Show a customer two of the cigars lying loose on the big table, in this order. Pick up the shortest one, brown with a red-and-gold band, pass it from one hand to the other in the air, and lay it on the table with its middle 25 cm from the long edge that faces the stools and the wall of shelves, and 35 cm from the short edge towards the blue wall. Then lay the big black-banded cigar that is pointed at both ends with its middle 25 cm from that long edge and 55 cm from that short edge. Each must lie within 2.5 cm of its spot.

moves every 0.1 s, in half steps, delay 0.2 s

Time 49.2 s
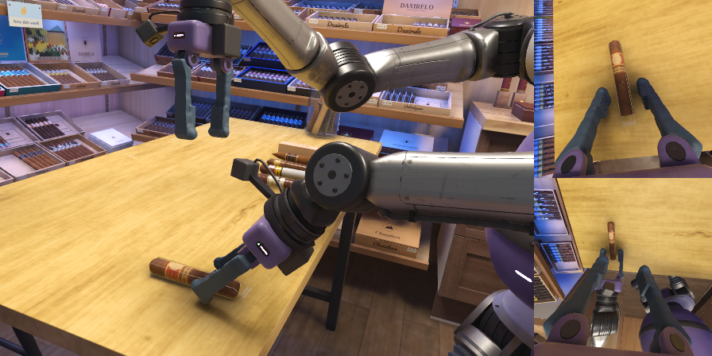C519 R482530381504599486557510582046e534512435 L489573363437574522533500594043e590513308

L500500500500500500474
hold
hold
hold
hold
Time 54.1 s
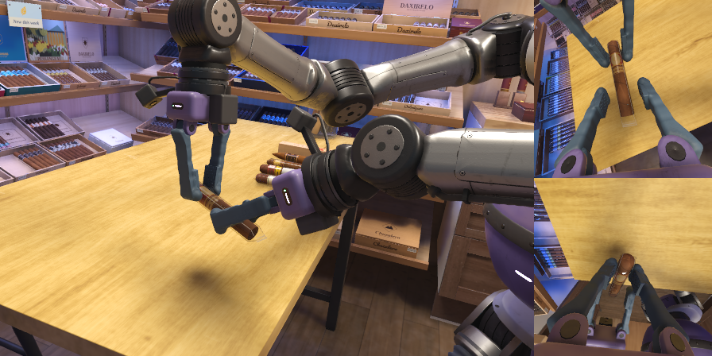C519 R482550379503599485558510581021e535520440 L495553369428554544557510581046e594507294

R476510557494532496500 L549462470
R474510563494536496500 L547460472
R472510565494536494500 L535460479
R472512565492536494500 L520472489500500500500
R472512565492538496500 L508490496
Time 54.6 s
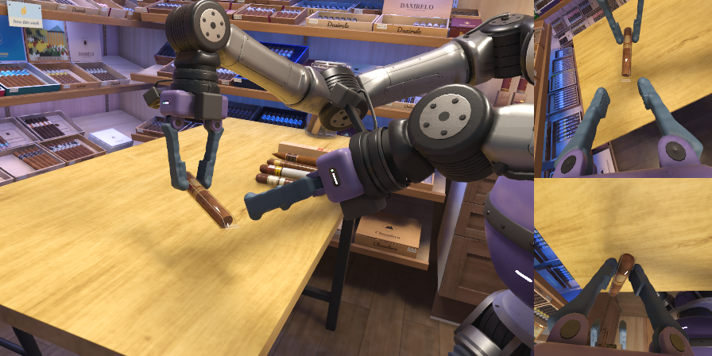C519 R476552392503598479577511562021e536523448 L505544363428554544557510582046e601503284

R472512565494538496500e503506544
R472512565494536494500
R472510565494536496500 L500500500
R470510565494538496500
R472512565492538494500
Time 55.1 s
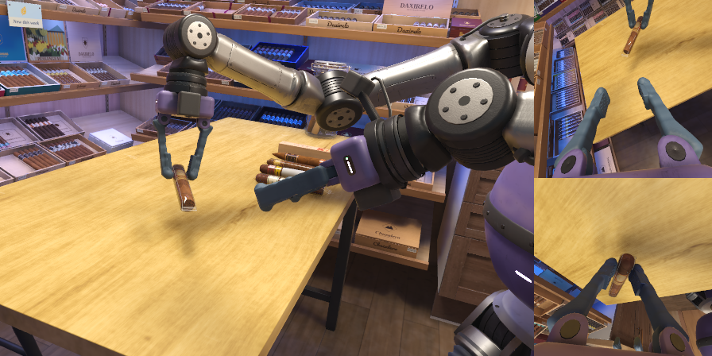C519 R468556410499596472595509531021e537526460 L507541362428554544557510582046e603501282

R472512565492536496500
R470514565494536496500
R470518565494536496500
R472522563494536496500
R472528565494538496500
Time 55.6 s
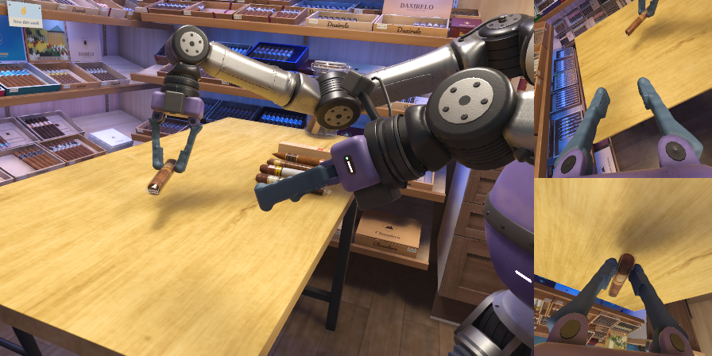C519 R460559428493594467600505495021e538527468 L507541362428554544557510582046e603501282

R472538555494534496500
R479546541496524496500
R487546526498516498500
R494538508
R498526500
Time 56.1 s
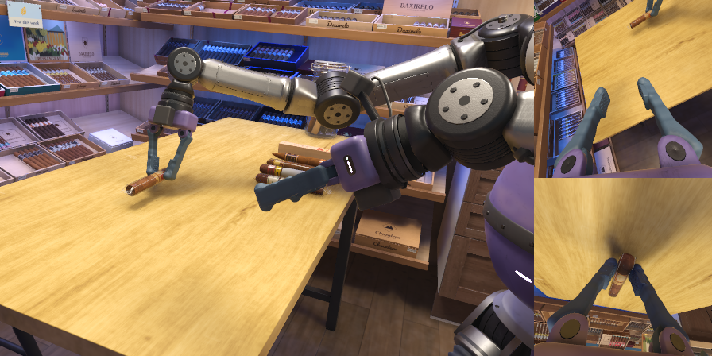C519 R453569443488593465594500466021e539527471 L507541362428554544557510582046e603501282

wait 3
R500500498
hold
R500500498
R500500498
hold
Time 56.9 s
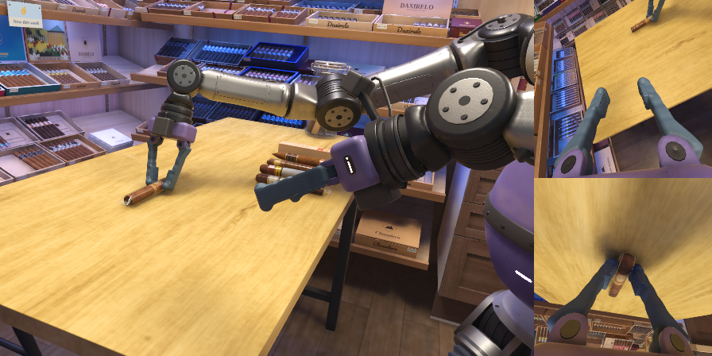C519 R452574443487593465593500464021e539528471 L507541362428554544557510582046e603501282

hold
R500500500500500500514
hold
hold
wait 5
R500496500
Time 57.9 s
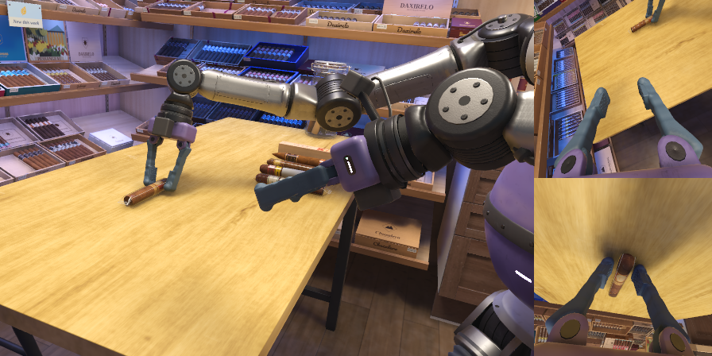C519 R452574443487593465593500464035e539528471 L507541362428554544557510582046e603501282

R502478504
R504460510
R515452519502494500500
R529454529504486502514
R545462543506476502500e522504557
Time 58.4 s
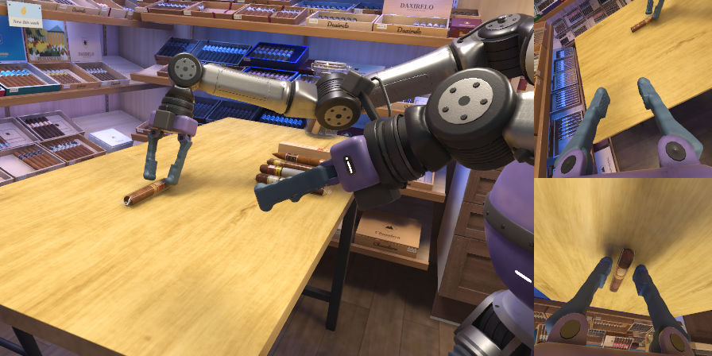C519 R453569444487593465593500464035e539528472 L507541362428554544557510582046e603501282

R558472552508468502500
R564482554508464502500
R564490554508464502500
R562492554510464502500
R562496554510464502500
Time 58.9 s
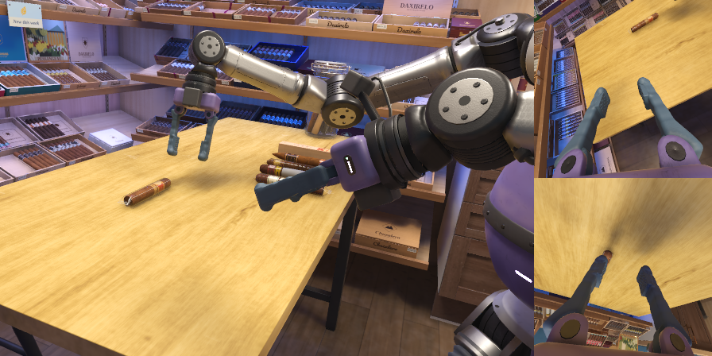C519 R466559456491595469599505487049e546529487 L507541362428554544557510582046e603501282

R562498554508464500500
R560500554508464500500e544476567
R560500554510464502500e550462576
R562500554510466502500
R562498552508466502500
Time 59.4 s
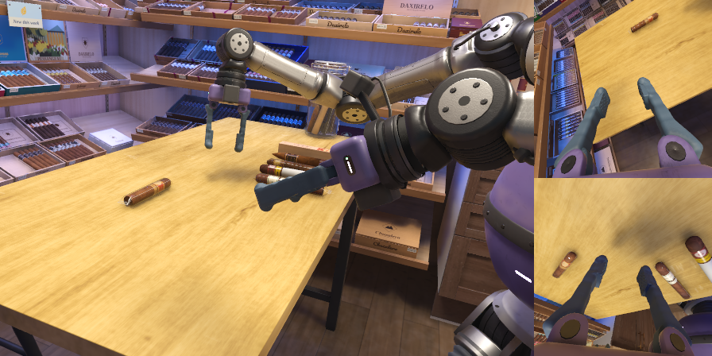C519 R484558472498597476596508525049e560526509 L507541362428554544557510582046e603501282

R560498552508466502500
R556500550508468502500
R553500546508470502500
R553498546508468502500
R558498548508466500500
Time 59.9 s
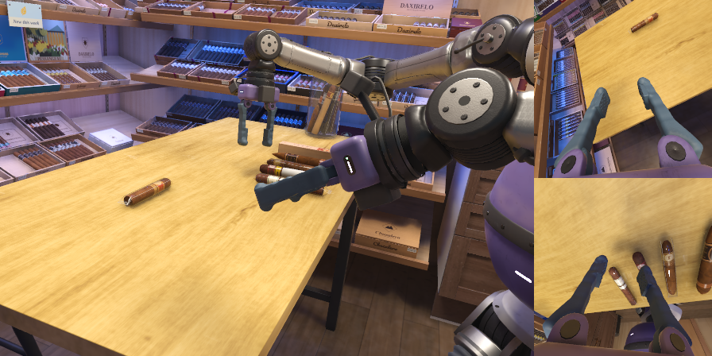C519 R499558485501599484585508552049e572517522 L507541362428554544557510582046e603501282

R562500552510466500500
R562502556510466502500e562534510
R562502556510466502500e564514514
R562500554512466502500e566500516
R554500548510470500500e560496514
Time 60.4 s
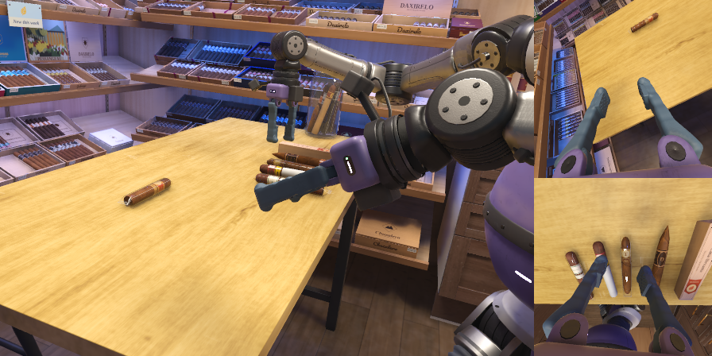C519 R514557499501600492563506577049e588521528 L507541362428554544557510582046e603501282

R543500539508478500500e548500508
R527502525506486500500
R512502510
hold
hold
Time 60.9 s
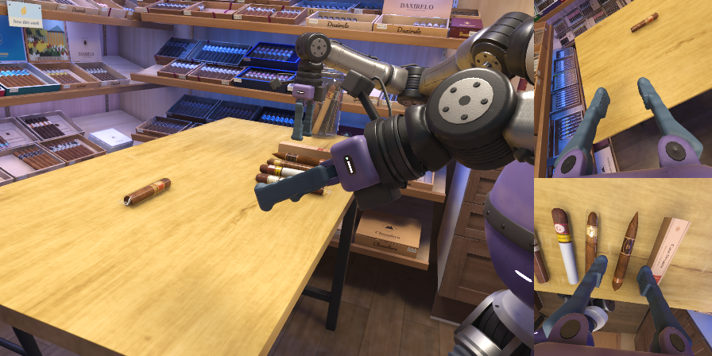C519 R527557510499600500542500591049e602521531 L507541362428554544557510582046e603501282

hold
hold
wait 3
R500528502
R500554504
R500566504
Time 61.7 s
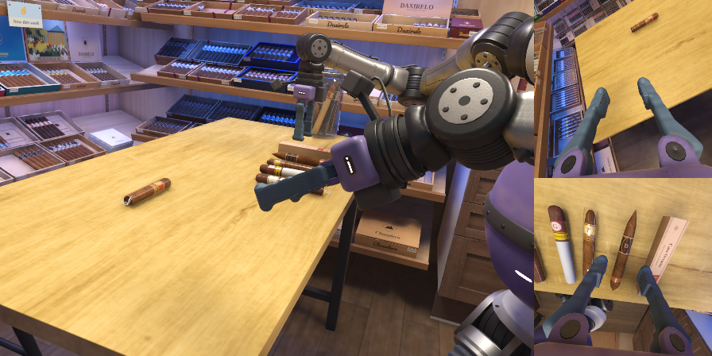C519 R527559511500600501542500591049e603522531 L507541362428554544557510582046e603501282

R500564502
R500550500
R500532500
R500514500
R500504500
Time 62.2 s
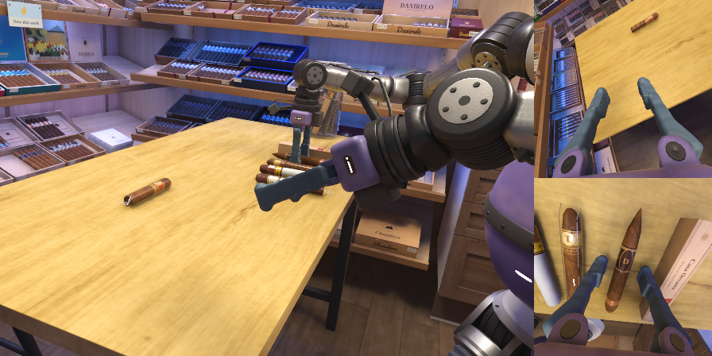C519 R527573511500600500542500591049e605524530 L507541362428554544557510582046e603501282

Re500494502
R500500500500500500474
hold
hold
hold
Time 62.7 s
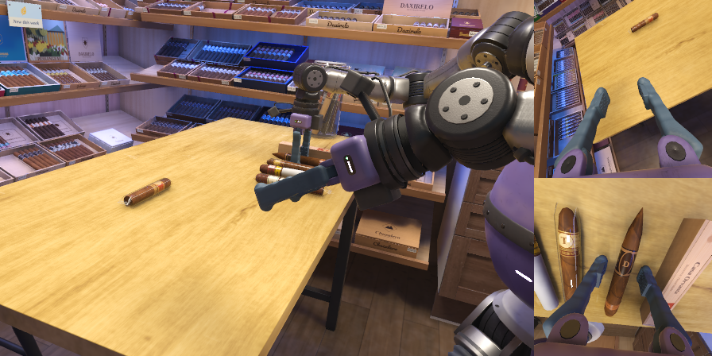C519 R527575511500600500542500591049e605524530 L507541362428554544557510582046e603501282

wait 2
R500500500500500500495
Re500522492
Re501542482
Re497552474
Re497552472
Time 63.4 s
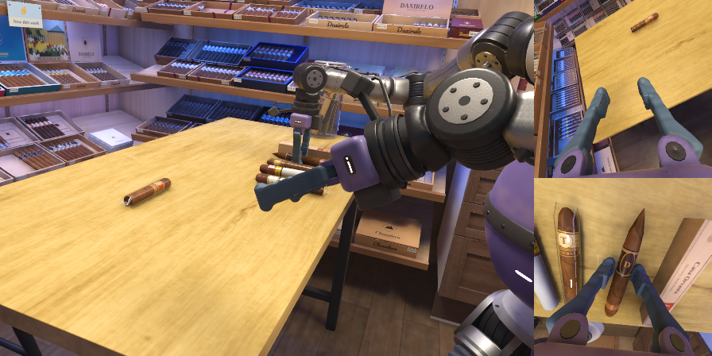C519 R527575511500600500542500591027e605526529 L507541362428554544557510582046e603501282

Re495550470
Re493548468
R500494498e491536474
R496476498e490500500
R486458494e481462523
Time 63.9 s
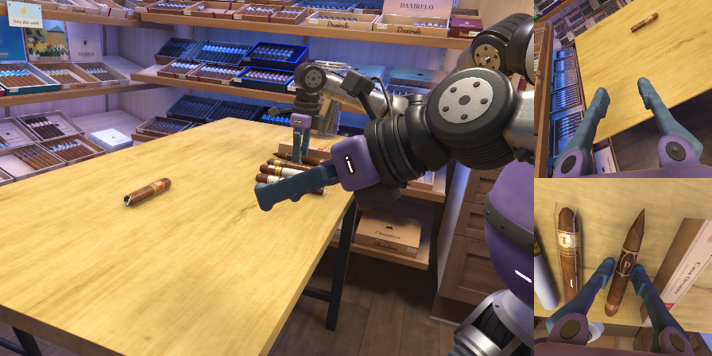C519 R527574511500600500542500591027e604540521 L507541362428554544557510582046e603501282

R461454483e457438533
R435460472498502500500e431438524
R417470465
R413480463
R423490465500502502500
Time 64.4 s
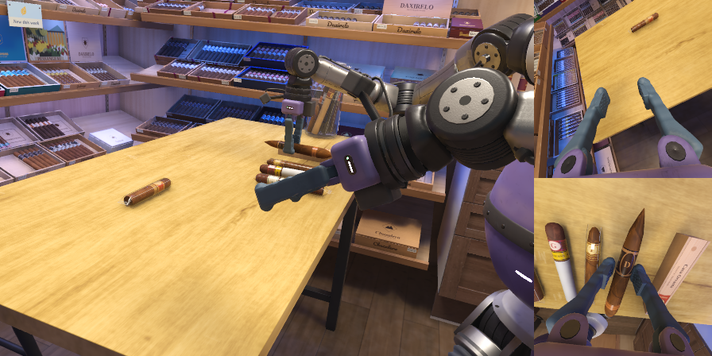C519 R519565507500600500543499590027e594531525 L507541362428554544557510582046e603501282

R433496470
R437498474498502502500e442462486
R439500476498502502500
R439500474498502502500
R437502470
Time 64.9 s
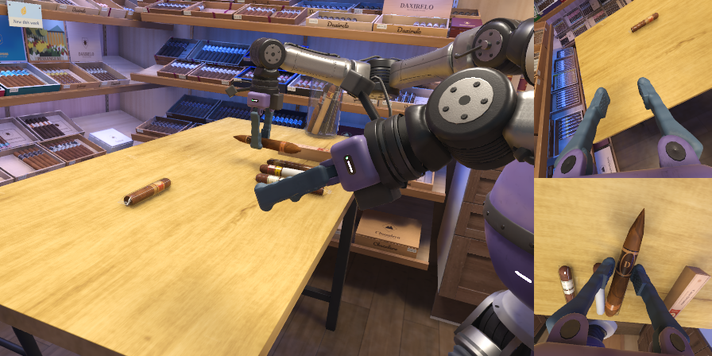C519 R497562498501600500545499589027e571517521 L507541362428554544557510582046e603501282

R425506466500502502500
R411510461
R407516459502502500500
R411524459502502502500
R433536468
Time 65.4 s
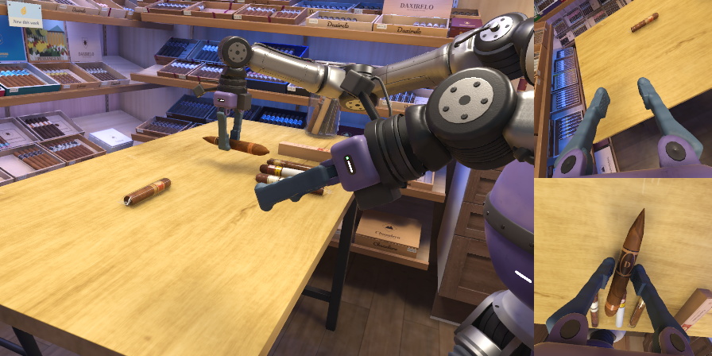C519 R479563490501600499546500589027e556523507 L507541362428554544557510582046e603501282

R455544479
R476540491
R494532498
R500518500500502500500
R500506500
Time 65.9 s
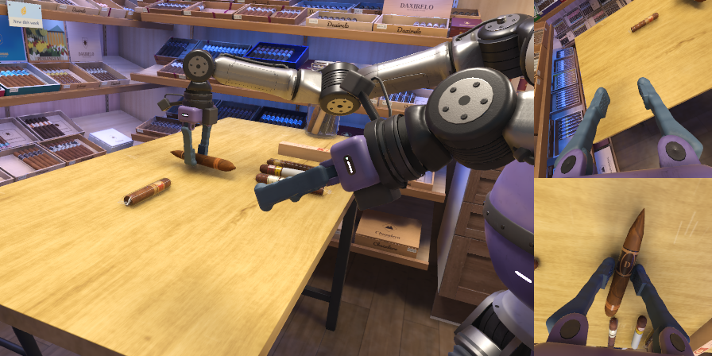C519 R464573483500600500547500588027e544524488 L507541362428554544557510582046e603501282

R500500498500500500500
hold
R500500500500500500513
hold
hold
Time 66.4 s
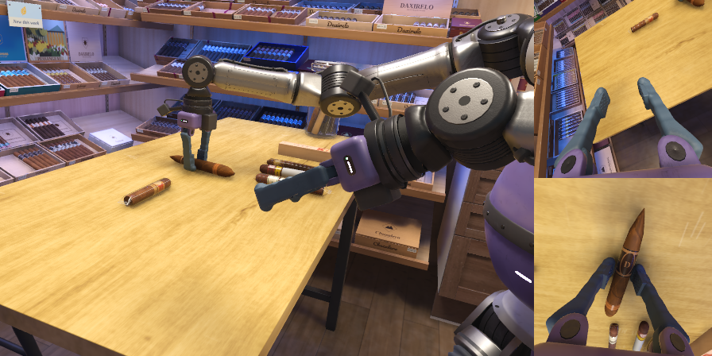C519 R464575483500600500548500588027e543524488 L507541362428554544557510582046e603501282

hold
R500496500
R500478500
R500456500
R504430498
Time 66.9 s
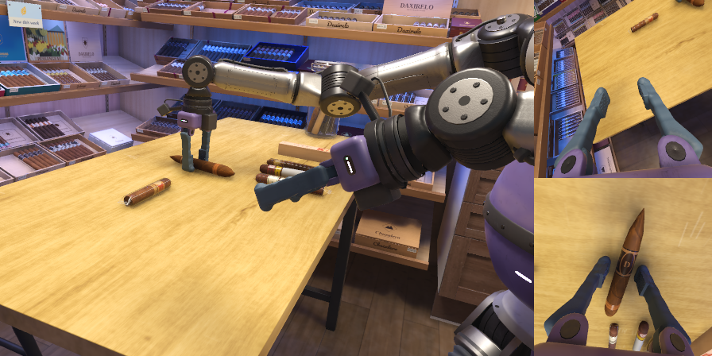C519 R464574483500600500548500588040e543524488 L507541362428554544557510582046e603501282

R510412494
R520406491
R526410489
R526424489e503476520
R520444491e505472522
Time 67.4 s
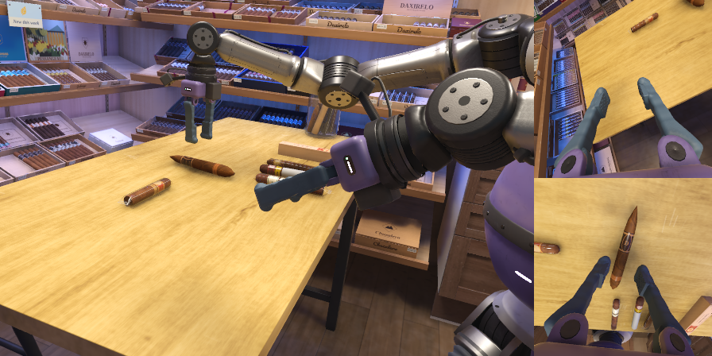C519 R466555482500600500548500588040e543519492 L507541362428554544557510582046e603501282

R512472494e504482514
hold
hold
hold
hold
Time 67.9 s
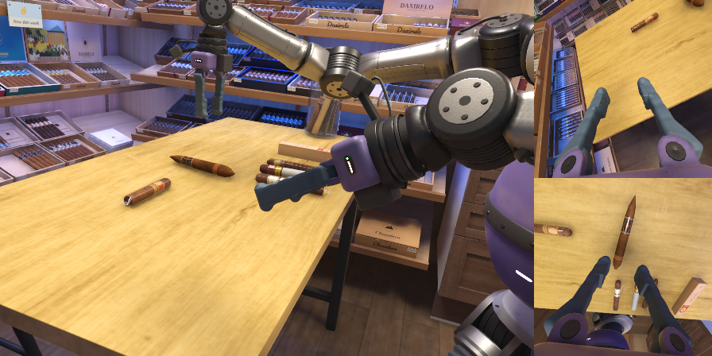C519 R471542480500600500548500588040e544514496 L507541362428554544557510582046e603501282

hold
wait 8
R500498500
hold
R500500500
hold
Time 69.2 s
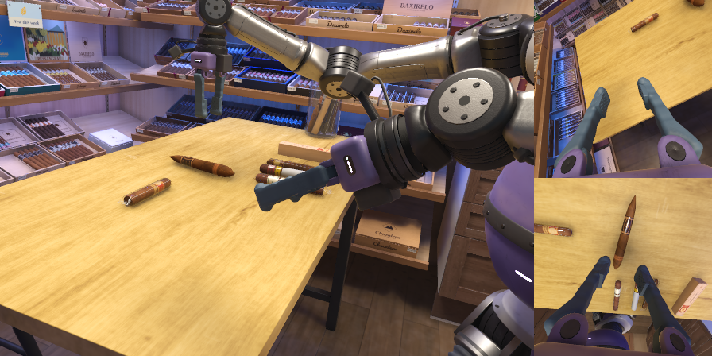C519 R471542480500600500548500588040e544514496 L507541362428554544557510582046e603501282

done
